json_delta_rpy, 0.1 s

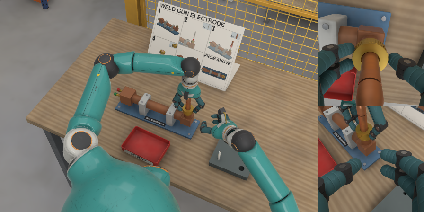R 461 21 211, 35 74 -58, 91 -42 0, 24, tips 0 -21 146, 12 20 147, -12 20 147. L 505 154 139, 0 0 -100, 33 -94 0, 42, tips 0 30 144, 12 -29 146, -12 -30 146. Base. Camera -257 -397 1356, 45 42 -79, 65 -76 -3

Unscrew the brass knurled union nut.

{"left": {"position": {"x": 0.2, "y": 0.0, "z": 0.8}, "rotation": {"roll": 0.0, "pitch": 0.0, "yaw": -11.9}, "grip": 0.34, "middle": {"middle_x": 0.0, "middle_y": -1.2, "middle_z": -0.1}}}
